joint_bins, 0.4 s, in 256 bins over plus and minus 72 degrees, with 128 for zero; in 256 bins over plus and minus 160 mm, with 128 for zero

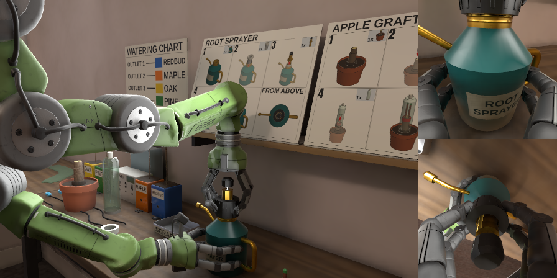R joints -9 12 64 25 135 127 -160, 588 -121 163, -1 0 -100, 56 -83 -1, 39, tips 19 -28 146, 18 28 146, -18 27 146, -18 -26 145. L joints -41 5 10 52 46 32 33, 587 -118 56, 94 -32 -11, -32 -95 0, 94, tips 19 55 147, 18 -55 147, -18 -55 147, -18 55 147. Torso joints 775. Base. Camera -22 -715 455, 67 73 -15, 73 -68 0

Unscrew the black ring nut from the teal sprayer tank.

128 129 140 109 135 117 114 85 129 105 137 126 161 144 126 159 142 126 97 142 128 130 124 130 129 128 127 160 128 128 128 128 128 128 128 128 128 128 128 128 128 128 128 128
